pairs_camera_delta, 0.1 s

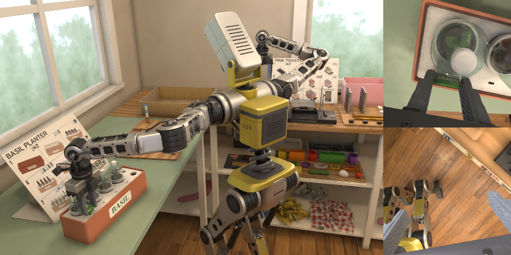R 361 -258 1762, 5 92 39, 81 -27 52, 110. L -334 260 1107, 5 92 39, 42 -37 83, 35. Base. Camera 1583, -6 -92 -39

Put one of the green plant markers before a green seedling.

L: position x=+0 y=+4 z=+2 grip=-11
